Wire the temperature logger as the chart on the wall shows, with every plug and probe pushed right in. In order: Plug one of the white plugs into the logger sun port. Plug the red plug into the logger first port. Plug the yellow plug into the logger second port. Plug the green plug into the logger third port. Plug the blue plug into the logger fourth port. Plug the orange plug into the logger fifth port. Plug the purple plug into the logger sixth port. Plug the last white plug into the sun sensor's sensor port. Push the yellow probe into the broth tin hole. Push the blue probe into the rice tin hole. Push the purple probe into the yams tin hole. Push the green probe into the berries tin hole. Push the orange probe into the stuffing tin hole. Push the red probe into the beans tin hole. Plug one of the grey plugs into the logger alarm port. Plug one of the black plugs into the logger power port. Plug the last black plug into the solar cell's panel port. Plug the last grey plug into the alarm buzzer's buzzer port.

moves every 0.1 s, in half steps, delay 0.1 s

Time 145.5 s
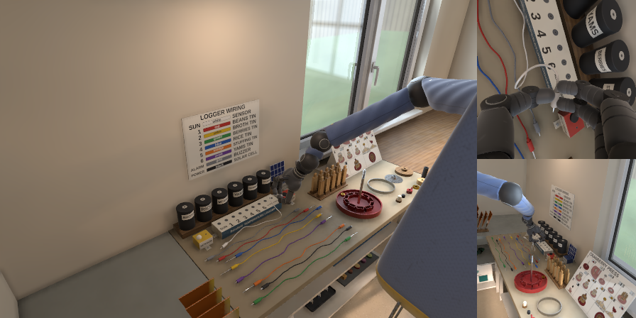C527 R537705545451581532483455588002t500486658i515510659m485511660e676583538

R418494442501520545500e501578482
R418496442498520546500e493586477
R417496441497518547500e483588474
R417496443497516547500e471590471
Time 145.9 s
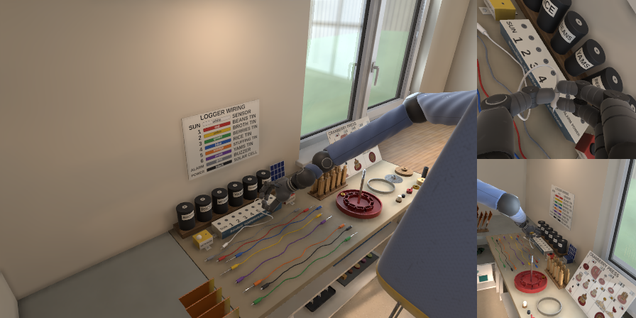C527 R518703533433563539511456589002t500486658i515510659m485511660e673599534

R418496442497514547500e460592466
R420496443497512547500e448592462
R417500443497510547500e436596455
R415502447497510547500e427600447
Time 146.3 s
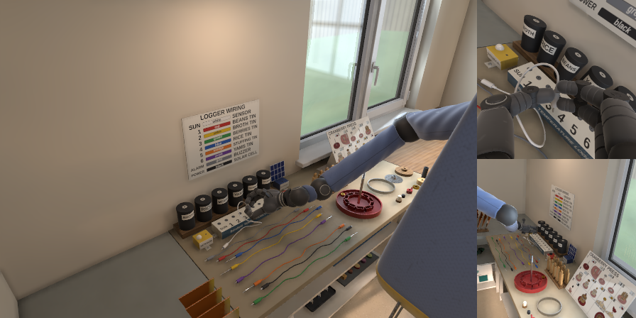C527 R500702521420541544532467589002t500486659i515510659m485511660e662617526

R411506458497508547500e419600437
R411514474497506545500e417598429
R421522495496506542500e426586430
R437526511494504536500e437570439
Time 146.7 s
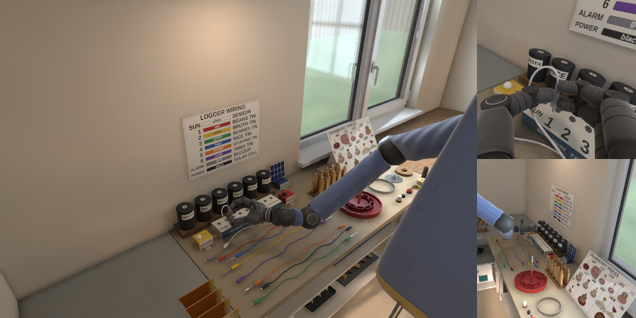C527 R481704517413517547544484588002t500486659i515510659m485511660e646636513

R454522514497502521500e453544458
R469516512e466520475
R483506506
hold
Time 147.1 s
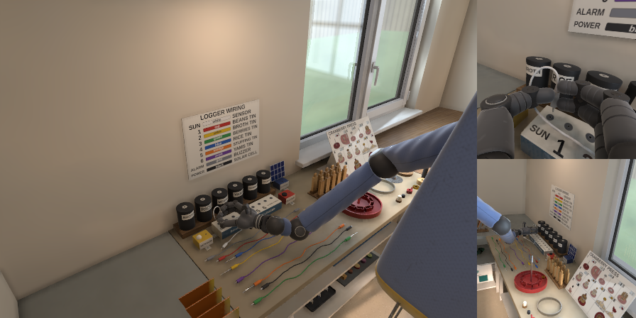C527 R473707520412509547546490588002t500486659i515510659m485511660e638641508

hold
hold
R495510497504500500500
R489522496507500500500
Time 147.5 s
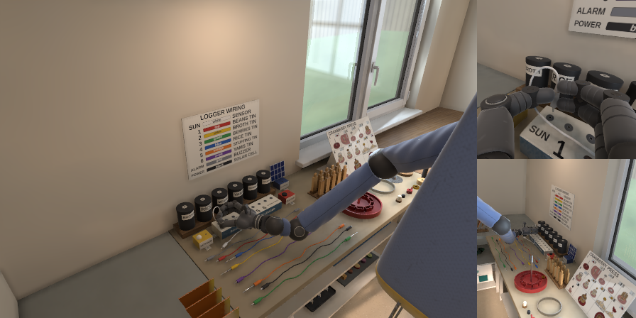C527 R473708520412509547546489588002t500486659i515510659m485511660e638642507

R489524496
R493516500502500501500
R496512502
R497510501
